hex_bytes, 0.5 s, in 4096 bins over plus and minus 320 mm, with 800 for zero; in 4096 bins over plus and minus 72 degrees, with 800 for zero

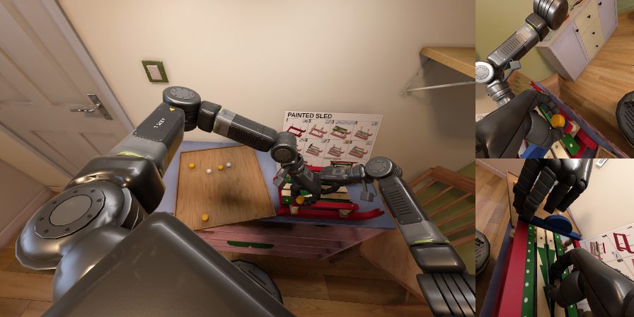R 344 579 337, 0 100 1, -83 -1 56, 16, tips 15 30 123, 24 61 125, 7 62 125, -10 40 66, -22 39 59. L 220 511 262, 0 100 0, -91 0 41, 23, tips 15 -29 124, 24 -68 125, 6 -67 126, -10 -40 66, -21 -39 59. Base. Head 34 49. Camera 657, 0 75 66, 100 0 0

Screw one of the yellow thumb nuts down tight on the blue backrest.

7FE800808800800800B3280580A8067FF8088047F97FC8058008008008008008007FC7FE8017FB7FBA26F478117827C27F283F7E57FF83A7DF8018017E38067F97E7800800800800800
